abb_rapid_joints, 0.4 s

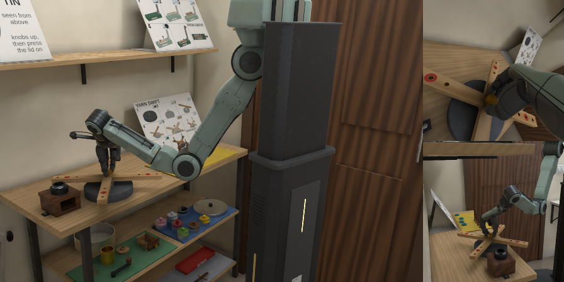R joints -45 23 96 -40 -110 67, 548 297 920, 0 -1 -100, 77 -64 1, 25, tips 18 31 149, 30 74 150, 7 75 149, -13 52 67. Torso joints 660. Base. Camera -822 855 1504, 75 -59 -30, -61 -79 2
MoveAbsJ [-45.0,23.1,96.1,-39.9,-109.9,67.3], vmax, fine, tool0;
g_MoveTo 24.6;
Set_thumb [17.5,30.8,148.8];
Set_index [30.1,73.8,149.5];
Set_middle [7.3,75.2,149.0];
Set_ring [-13.4,51.6,67.0];
Set_torso [659.7];
Set_base [0.0,0.0,0.0];

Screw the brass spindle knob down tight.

MoveAbsJ [-44.5,21.4,99.0,-38.1,-106.7,61.3], vmax, fine, tool0;
g_MoveTo 28.2;
Set_thumb [17.0,29.8,147.9];
Set_index [30.3,76.0,149.6];
Set_middle [7.3,78.2,149.1];
Set_ring [-13.4,51.6,66.9];
Set_base [-0.1,0.0,0.0];
